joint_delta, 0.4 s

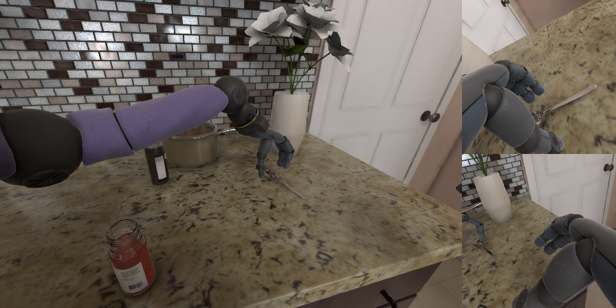R joints 32 40 -37 113 -130 49 -115, 500 -119 131, 2 76 -65, 100 -3 0, 70, tips 17 -3 105, 26 83 107, 7 83 107. L joints 51 23 -40 73 48 -64 6, 614 164 53, -6 -14 -99, -92 40 0, 58, tips 17 -3 106, 26 -77 107, 7 -77 107. Torso joints 429. Camera 224 47 276, 77 47 -43, 52 -86 0

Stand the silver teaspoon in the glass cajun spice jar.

R501499500499501500499501i500501500m500501500 L534485508411529521438501t500500500i500500500m500500500
